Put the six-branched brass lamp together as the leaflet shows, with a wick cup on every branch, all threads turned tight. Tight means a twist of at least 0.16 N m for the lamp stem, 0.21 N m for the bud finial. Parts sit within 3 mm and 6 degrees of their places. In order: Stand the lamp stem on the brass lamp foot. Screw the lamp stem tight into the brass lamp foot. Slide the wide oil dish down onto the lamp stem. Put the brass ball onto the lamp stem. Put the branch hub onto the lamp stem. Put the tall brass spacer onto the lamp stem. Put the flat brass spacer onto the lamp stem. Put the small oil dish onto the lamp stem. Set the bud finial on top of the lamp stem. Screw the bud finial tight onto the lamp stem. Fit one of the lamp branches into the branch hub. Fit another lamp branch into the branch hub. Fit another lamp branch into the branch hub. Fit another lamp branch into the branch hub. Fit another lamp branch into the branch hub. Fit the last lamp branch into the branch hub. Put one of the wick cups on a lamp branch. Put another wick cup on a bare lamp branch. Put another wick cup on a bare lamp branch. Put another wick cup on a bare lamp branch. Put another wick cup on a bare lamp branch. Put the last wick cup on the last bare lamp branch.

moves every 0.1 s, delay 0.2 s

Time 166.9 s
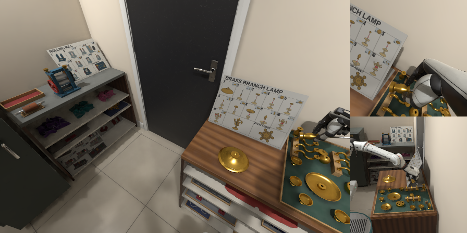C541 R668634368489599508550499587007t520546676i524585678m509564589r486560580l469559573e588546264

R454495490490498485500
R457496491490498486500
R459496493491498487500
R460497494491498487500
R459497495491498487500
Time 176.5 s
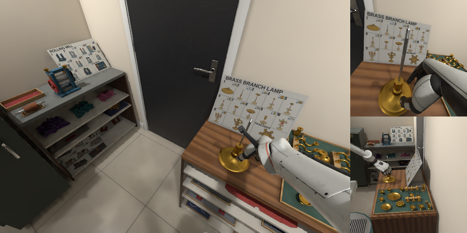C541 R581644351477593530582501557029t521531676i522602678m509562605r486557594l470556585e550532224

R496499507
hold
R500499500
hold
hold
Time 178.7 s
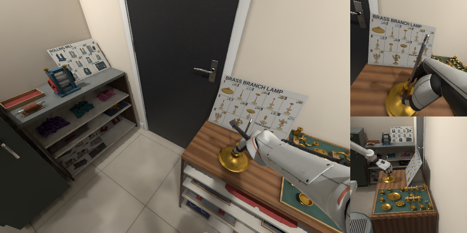C541 R577644357478593531582500558015t522540676i521592678m509562605r486557594l470556585e551531229

Rt501511497i502488496m500499495l501500496
Ri502489497m500500495r500500496l501501496
Rt501512497i502488497m500500495r500500496l501501496
Rm500500496r500501496
Rm500500496r500501496l501501497
Rm500500496r500501496l500501497
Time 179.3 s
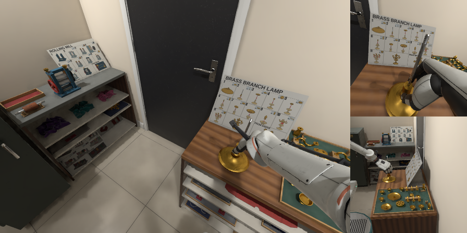C541 R578644357478593530582500558013t522542676i522590678m509562598r486557587l470557579e551531229

Ri501488497m500500496r500501496l500501497
R501499499m500500496r500501496l500501497
R502499499500501500500m500501496l500501497
R501499499500506500500r499502498l500501498
R500498498501513500500
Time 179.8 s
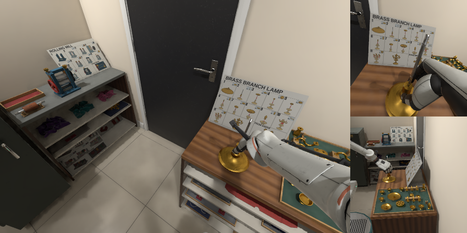C541 R578644357478593531582500558013t522541676i522590678m510562592r486559581l469558574e551531229

R499498497501524499500
R497498497500533499500
R496499497500536500500
R495500497499537500500
R495500498498540501500
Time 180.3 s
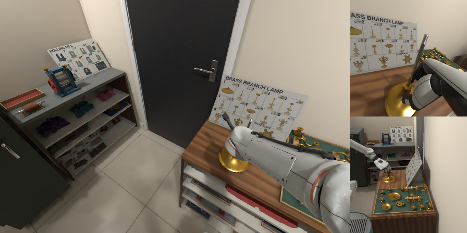C541 R577644357493592538598499520014t522541676i522590678m510563590r485560580l469559573e552531232

R495501499499544501500
R496501500499546501500
R497501502499546501500
R497501503499546501500
R498500503499546501500
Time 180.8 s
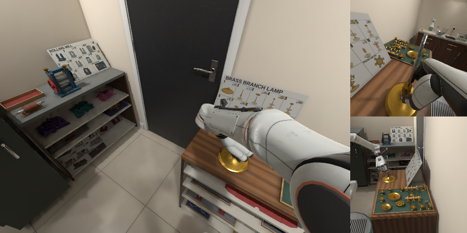C541 R576644357522592532582500442014t522542676i522590678m510563590r485560580l469559573e547536259

R500500504499545501500
R501500504500546501500
R502500504500546500500
R503499504500546500500
R504499504500547501500
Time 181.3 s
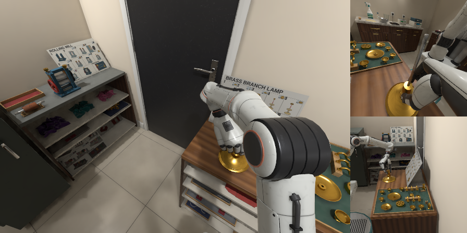C541 R576644357538592503508500400013t521542676i522590678m510563590r485560580l469559573e548552288

R505499504501545501500
R505499502501540500500
R505499501502534500500t501509498i502489497m500501499r500501499
R504499500502523501500t501504499i501495499m500501500
R503499499502509501500t500499500i500501500m500499500r500499500
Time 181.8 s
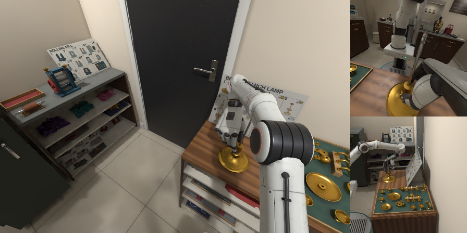C541 R576644358528592473432500427013t521542676i522590678m510563590r485560580l469559573e561567302

Rm500499501r500499500
Rt501498500i500502500
Rt501498500i500502500
Rt500495500i499504500r500500501l500500501
R500499498500489501500t500497500i500504499m499501505r500499502l500499502
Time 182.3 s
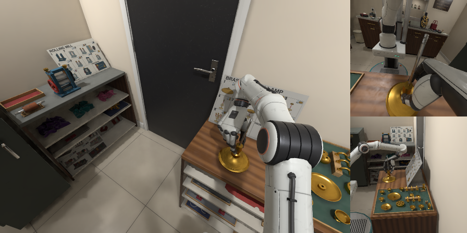C541 R576644358524593471422500437017t521540676i522593678m510563590r486560580l469559572e565567302

R499499497500475501500t500498500m499498510r500498509l501497507
R497499497500464500500t500499500i500501500m500499507r500498507l501498504
R497498496500458499500m500500503l501498507
R497499494499455499500m500500503r500500503l501499506
R499499494499455500500m500500503r500500503
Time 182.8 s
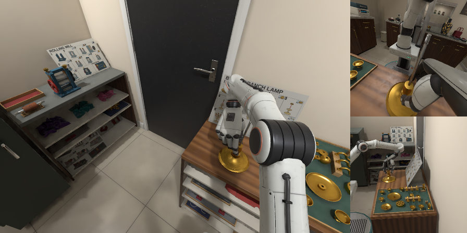C541 R576644358532593483454500411022t521536676i522598678m509562598r486557588l469557578e560565301

R500499494500454500500m500500503r500500503
R500498494500455500500m500500503r500500503
R500498494500455500500m500500503r500500503
R501499494500456500500m500500503l500500501
R502499494500454500500m499501503
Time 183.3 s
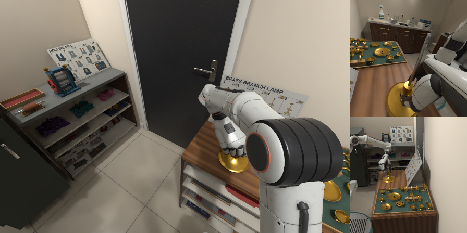C541 R576644357534593514536500407022t521536676i521598678m509561602r486557592l470555584e548549285

R503498494500455499500
R503497495500455500500
R504497496500455500500l501500500
R505497497501456500500
R505498498501459500500i500498500
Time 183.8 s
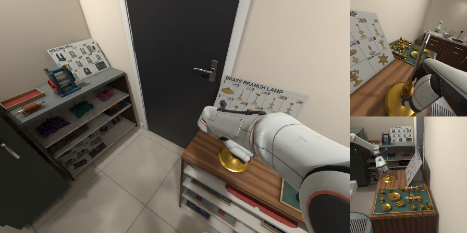C541 R577644357513593535594500466023t521536676i522598678m508562605r486557594l469555585e548535256

R504498499501464500500t500504501i500494500
R504498500500470500500
R503499500500481500500t500504500i500494500
Rt500506500i500494500
R501498499501499500500t500501500i500494500
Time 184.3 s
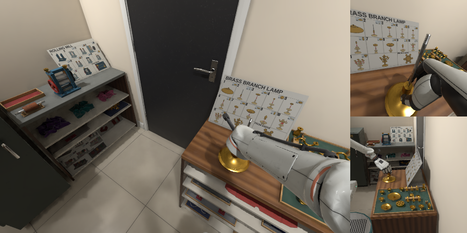C541 R578644357488593535595500532017t521539677i522593678m508562605r486557594l470555585e552531233

Ri500497500
Rt500506498i500494498m500500499r500500499l500500499
Rt501512497i501490497m500500496r500500496l500500496
Rt501515496i502487496m500500495l501500496
R499498498500508500500m500500495r500500496l501501496
R497498498501520500500t501515496i502487496m500500496r500500496l501501496
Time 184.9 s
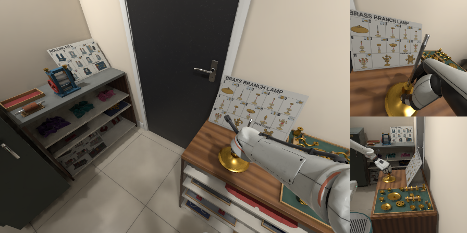C541 R578644357487593535594500535014t521540677i522589678m509562604r486557592l470556583e552531231

R496498498501529499500m500500496r500500496
R496498498500536500500m500500496r500501496l501501497
R496499499499540500500t502513497m500500496r500501496l500501497
R496499500499543500500i501486496m500500496r499501496l500501497
R496499501499544501500m500500496r499501496l500501497
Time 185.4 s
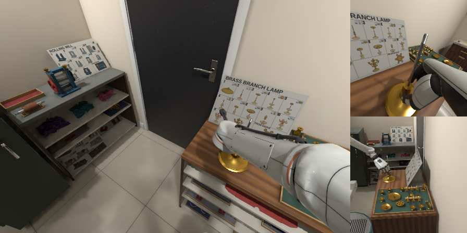C541 R577644357502592539600500495013t521542676i522589678m509563597r486557586l470557577e551532242

R496499502499545501500t502514497m500500496l500501497
R497499503499545501500m500501496r500502498l500501498
R498499504500545501500
R500499504500544501500
R500499505500545500500r499502499
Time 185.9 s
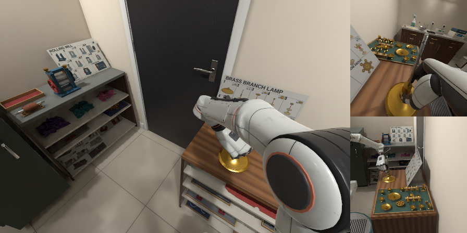C541 R576644356530593523562500422013t521542677i522589678m509563590r486559580l469559573e546541273

R501499505500544500500
R503498505500544500500
R504498504501544501500
R505498503501545500500
R505498503501541500500
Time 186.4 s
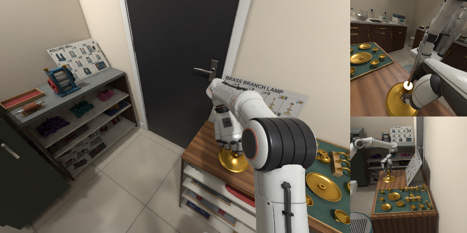C541 R576644357538592492483499402013t520542677i521590679m509564589r485561580l469559572e552559296

R505499502502535501500t504512497i502486496
R504498500502524501500t502506499i501493499
R504498499502511501500t499500500i500501500
Rt500499500
R502499499501500500500t500498500i500501500
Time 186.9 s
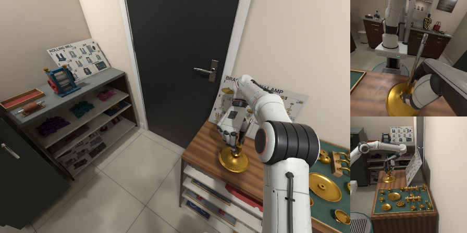C541 R576644358524592470423500436014t520542677i521590679m509564589r485561580l469559572e565568302

R501499499t501497500i500501500
Rt500496500i500502500
R500499498500491500500t501495500i500506499m500500503r500500504l500499502
R499499498500478501500t501497500m500498510r500499506l501497508
R497498497500466500500i500503499m500499507r501495507l501498505
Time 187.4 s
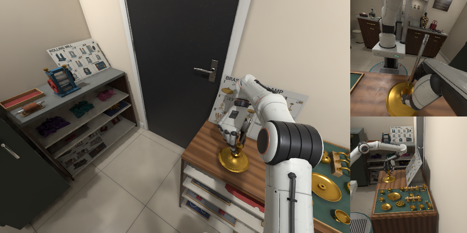C541 R576644358524593471422500438019t520539677i521594679m509564589r485561580l469559572e566567302

R497499496500458500500t501500500i500499500m500497507r500497507l502497505
R497499495500455500500m500498506r500501505l501498504
R499499494500455500500r500501505
R499499494500455499500m500500503r500500503l500500502
R500499494500454499500m500501502l500501502
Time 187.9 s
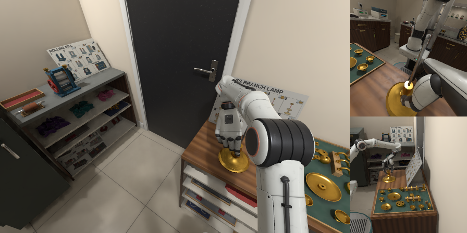C541 R576644358535593491474500404022t521536677i522598678m509560600r486558590l470555581e554560297

R500498494500455500500m500501502r500499502
R501498493500455500500m500501502l501501502
R502498494500455499500m500501502
R502498494500455499500
R503498495499455500500
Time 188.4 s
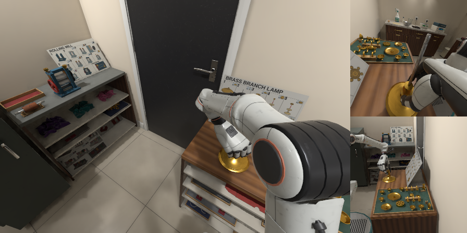C541 R576645357530593522556501417022t521536677i522598678m509560604r486557594l470555584e546543275

R504498496500456500500
R504498497500456500500
R505497498501458500500
R505498499501462500500t501506500i500494500
R504498499500469500500
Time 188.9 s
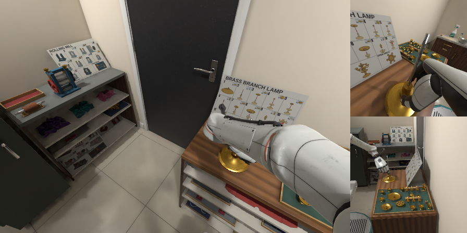C541 R577644357505593537599500487022t521536677i522598678m509561605r486557594l470556585e550532246

R503498500500479500500t500505500i500494500
R502498500501491500500t500500499i500494500
Ri500493500
Rt500503499i500497499
Rt500508499i501494498m500501499r500500498l500500499
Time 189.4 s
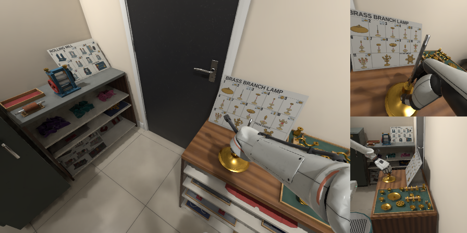C541 R578644357487593535594500535015t522539677i522591679m509561605r486557594l470556585e552531232

Rt501513498i502490497m500500495r500500496l500500496
R501500499t501515497i502487496r500500496l501500496
R500500499500506501500m500500495r500500496l501501496
R499499498500516500500i502487496m500500495r500500496l501501496
R497499498500527499500r500500496
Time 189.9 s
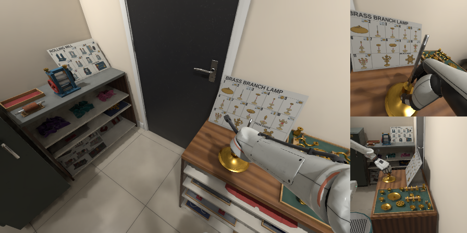C541 R578644357487593535594500535013t522541677i522589678m509562601r486557591l470556581e552531231

R496500498500535499500m500500496r500501496l500501497
R495501499499539500500m500500496r500501496l500501497
R496501501499543500500
R496501502499544501500m500500496r499501496l500501497
R496501502499544501500
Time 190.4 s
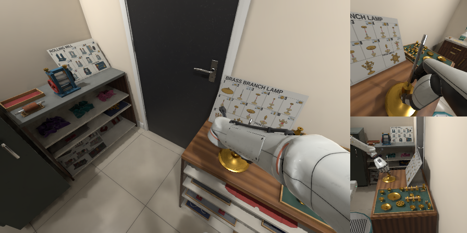C541 R577644356507592538598500483013t521541677i522589678m510562595r486558584l470558576e550532246

R497501503499545500500t503513497m500501497r499502498l500501498
R499501504499545500500
R500501505500545501500m499502498r500502499
R501500505500546501500
R502500505500545500500
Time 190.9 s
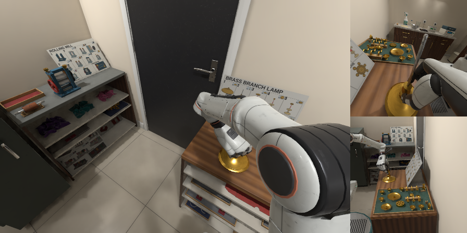C541 R576644357532593520552500415013t521541677i522589678m510563590r486559580l469559573e546544277

R503500505500545500500
R504500505500545500500
R505499504500545500500
R506499503501542500500
R506500502502536501500
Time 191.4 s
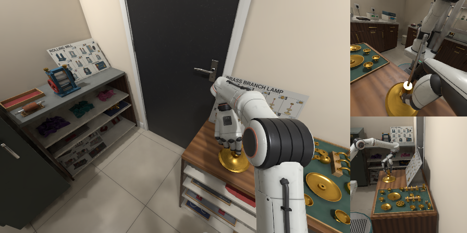C541 R576644357536592488469499405014t520542676i522590678m509564589r486560580l469559572e555562298

R506500500502527501500t503506499i501492498
R504500499501514500500t500501500i500499500
Rt500499500i500501500
R503499499t500498500i500501500
Rt500498500i500502500
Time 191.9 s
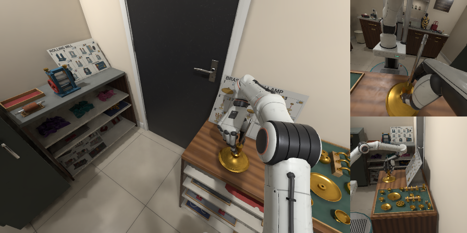C541 R576644358524592470422500438014t520542677i522591678m509564589r486560580l469559572e565568302

Rt500497500i500502500
R500499499501494501500t501496500i500505499m500500503r500498503l501498503
R499499498500481501500m500498510r500499505l501496504
R498499497500469500500m500500510r500499505l501498507
R497499496500462500500i499500500r500499509l500499505
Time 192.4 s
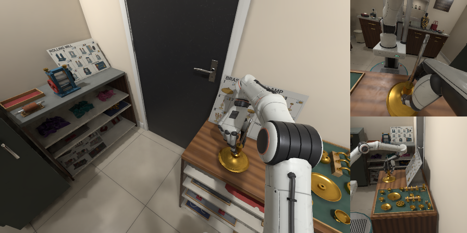C541 R577644358524593472424500435021t520538677i522596679m509564589r486560581l469558573e565567302

R497499495500458499500m500500503
R498499494500457499500m500500503r500499506l500500502
R499499494500457500500i500498500m500500503l501500502
R499498494500457500500m500500503l501500502
R500498494500457499500m500500503r500500501l501500503
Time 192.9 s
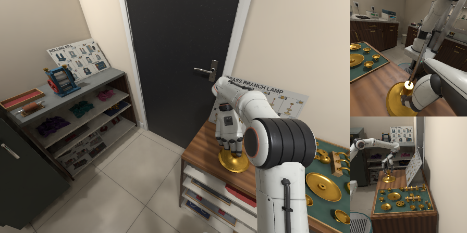C541 R576645357536593495485500401023t521536677i521599678m509563600r486557592l469556580e553558295

R500498494500457499500
R501499494500456500500m500500502l500500502
R502498494500456500500m500499502
R502498495500457500500
R503498496500458500500
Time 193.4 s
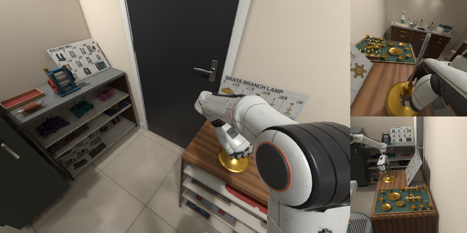C541 R577645357529593524562500422022t521536677i522598678m509563604r486557594l470556584e546542273

R504498496500457500500
R505497497501458500500
R505497498501459500500
R505497499501461500500
R504498500501465500500t501505500i500495500
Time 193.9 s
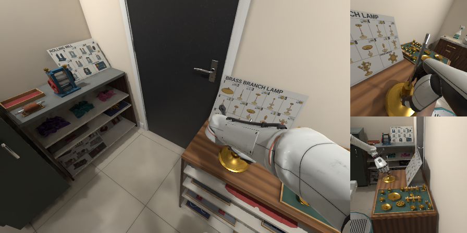C541 R577644357503593537600500492022t521536677i522597678m509562605r486557594l470556585e551532244

R504499500501472501500
R503499500501481501500i500495500
R502498499501491500500t500499500i500495500
Ri500495500
Ri500498500
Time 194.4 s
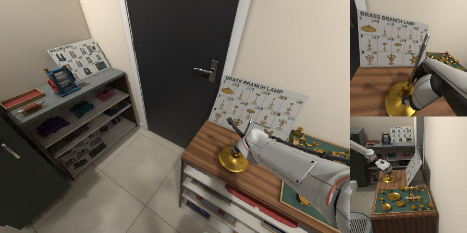C541 R578645357481593532587501549016t522539677i522593678m509562605r486557594l470556585e552531230

Rt500505499i500495498m500500499r500500499l501500499
Rt501510498i501492497m500500496r500500496l501500496
Rt501508498i501493498m500499495
R500498499500505500500m500500495r500500496l501501496
R499497498500513499500t500507499m500500495r500500496l501501496
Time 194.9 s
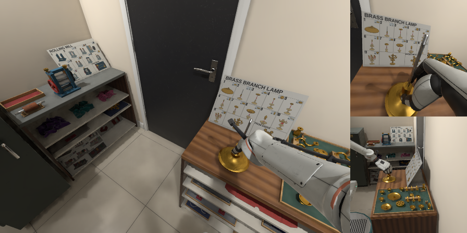C541 R578644357481593533587500550015t521540676i522590678m509562604r486557592l470556583e551531229

R498497498500523499500i500493498m500500496r500500496
R497498498500531500500t501509498i501491497m500500496r500501496l500501497
R496500498500536500500t502510497i501490497m500500496r500501496l500501497
R495501499499539500500t503512497i502490497m500500496r499501496l500501497
R495501501499540500500t503513497i501490497m500500496r499501496l500501497
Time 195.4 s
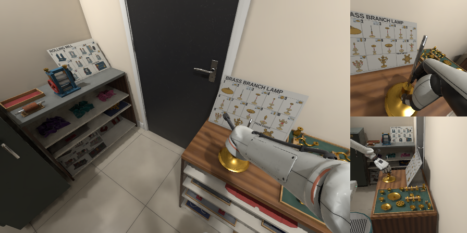C541 R578644357493592537598500520014t520540677i522589678m509562596r486557586l470557577e552531234

R495501502499543500500m500501496
R496501503499543501500r500502498l500501498
R497501503499543501500t504512497m500502498l500501499
R499501504499542501500
R500501505500543501500r499502499
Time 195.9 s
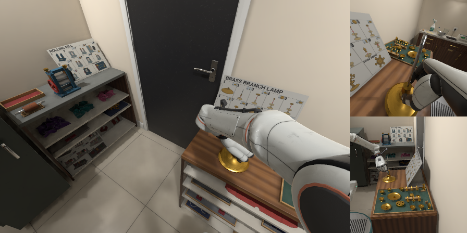C541 R576644356522592532583500444014t519541676i522589677m510563590r486559581l469559573e547537262

R501500505500543501500
R502500505500543501500
R503500506500544500500
R504500505500543500500
R505500505501543500500
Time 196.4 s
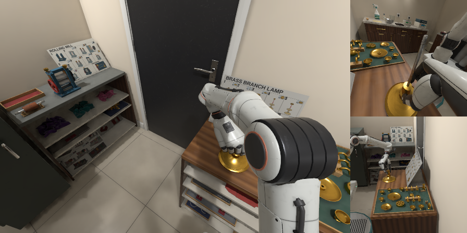C541 R576644357537593506515500401014t519541676i522590677m510564589r485561580l469560572e549552288

R506499504501543500500
R506499503501541501500t506510498
R507500501501536501500
R506500500502526500500t503506499i501493499
R505500499502513500500t499501500i500499500
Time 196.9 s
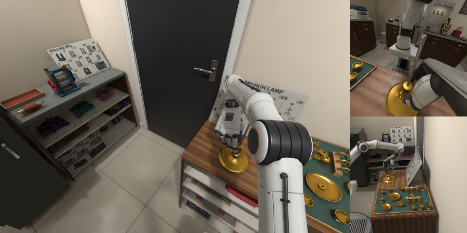C541 R576644358530592476439499420014t519542676i521590678m510564589r485561580l469560572e561567302

Rt498499500i500501500
Rt499498500i500501500
Rt499497500i500501500
R501499499t499496500i500501500
R500499499500494501500t500497500i501501499
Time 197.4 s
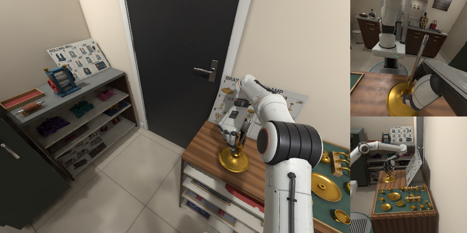C541 R577644358524592470422500438016t520541676i521594678m510564589r485561580l469560572e566567302

R499499498500481501500
R498499497500468500500i500500499r501500500l499500500
R497498496500460500500
R497499495500456500500
R498499494500455499500m500500501r500500501l500500501
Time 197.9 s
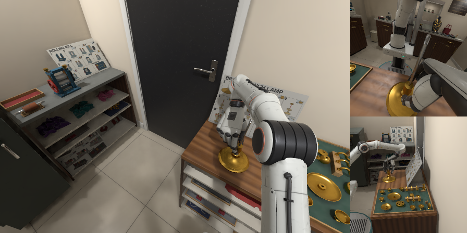C541 R577644358530593478441500419021t519537676i522595677m510564589r486561580l468560572e561566301

R499499494500455499500i500501501m500499505r499498503l502498503
R499499494500455500500t501499501m499499508r499499505l501499505
R500499494500455500500t502499501m499500508r500499504l502497507
R501498494500456500500m500500504r500498509l501499504
R501498494500455500500m500500503l500500502
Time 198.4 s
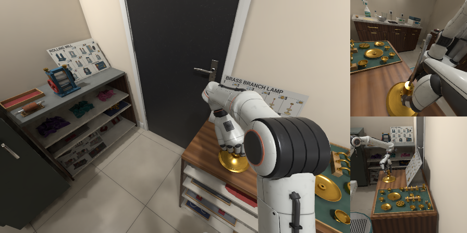C541 R576645357536593509522501403022t519537676i521597678m509563594r486560583l469558575e548550287

R502498494500454500500i499500500m500500503r500499506l500500502
R503498494500455500500i499500500r500500503
R504497496500456499500i500500499m500500503l501500502
R504497497500456499500i500499500m500500503l501500502
R505497497501458500500m500500503l501500502
